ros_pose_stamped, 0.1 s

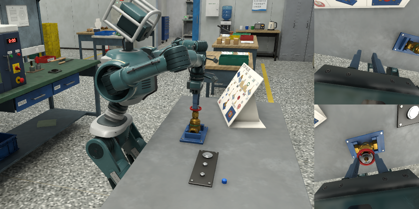R 357 0 981, -1 0 -100, 0 -100 0, 45. L 329 271 1011, 0 0 -100, 0 -100 0, 32. Base. Camera 557 -1316 1434, -27 91 -32, 96 28 -1
right_pose: {position: {x: 0.3574, y: 0.0000, z: 0.9810}, orientation: {x: 1.000, y: -0.001, z: -0.003, w: 0.002}}
right_gripper: {position: 0.0448}
left_pose: {position: {x: 0.3287, y: 0.2714, z: 1.0108}, orientation: {x: -1.000, y: 0.002, z: 0.002, w: 0.001}}
left_gripper: {position: 0.0319}
base: {forward: 0.0000, left: 0.0000, turn_left: 0.000}

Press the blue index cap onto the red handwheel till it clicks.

right_pose: {position: {x: 0.3634, y: -0.0105, z: 1.0000}, orientation: {x: 1.000, y: -0.001, z: -0.002, w: 0.002}}
left_pose: {position: {x: 0.3285, y: 0.2714, z: 1.0110}, orientation: {x: -1.000, y: 0.002, z: 0.002, w: 0.001}}
